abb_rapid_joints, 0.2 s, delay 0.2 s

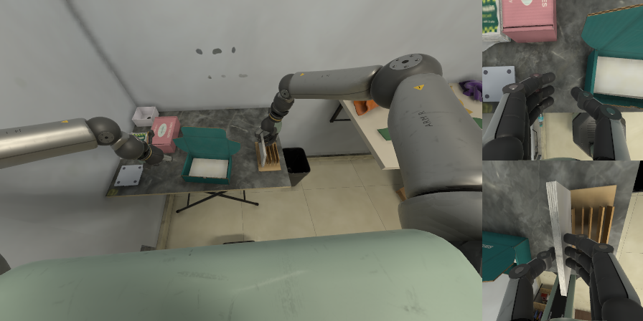R joints 96 23 -125 71 -49 22 -125, 636 -154 135, 0 22 -98, -2 -98 -22, 8, tips 0 -16 145, 23 10 146, 0 10 147, -23 10 146. L joints 94 60 -117 114 -52 -27 -141, 545 315 152, 41 2 -91, -12 -99 -8, 26, tips 0 23 145, 23 -20 146, 0 -21 146, -23 -21 147. Torso joints 778. Camera 126 -4 751, 54 -4 -84, -8 -100 0
T_ROB_R: MoveAbsJ [95.6,23.4,-125.1,71.4,-48.9,22.3,-125.2], vmax, fine, tool0;
T_ROB_R: g_MoveTo 7.8;
T_ROB_R: Set_thumb [0.0,-15.6,144.6];
T_ROB_R: Set_index [23.0,10.2,146.2];
T_ROB_R: Set_middle [0.0,9.9,146.7];
T_ROB_R: Set_ring [-23.0,10.1,146.0];
T_ROB_L: MoveAbsJ [94.0,60.4,-117.2,114.0,-52.1,-27.0,-140.8], vmax, fine, tool0;
T_ROB_L: g_MoveTo 25.9;
T_ROB_L: Set_thumb [0.0,22.7,144.8];
T_ROB_L: Set_index [23.0,-20.4,146.2];
T_ROB_L: Set_middle [0.0,-20.9,146.4];
T_ROB_L: Set_ring [-23.0,-21.2,146.8];
Set_torso [777.8];

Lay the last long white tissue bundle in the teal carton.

T_ROB_R: MoveAbsJ [102.8,28.6,-122.6,83.8,-52.9,20.2,-118.2], vmax, fine, tool0;
T_ROB_R: g_MoveTo 0.0;
T_ROB_R: Set_thumb [0.0,-7.6,141.2];
T_ROB_R: Set_index [23.0,6.6,144.7];
T_ROB_R: Set_middle [0.0,4.5,144.2];
T_ROB_R: Set_ring [-23.0,6.8,144.5];
T_ROB_L: MoveAbsJ [93.8,60.4,-117.2,113.9,-51.9,-27.1,-140.9], vmax, fine, tool0;
T_ROB_L: g_MoveTo 26.1;
T_ROB_L: Set_thumb [0.0,22.6,144.6];
T_ROB_L: Set_index [23.0,-20.5,146.1];
T_ROB_L: Set_middle [0.0,-20.8,146.4];
T_ROB_L: Set_ring [-23.0,-21.2,146.9];
Set_torso [779.1];
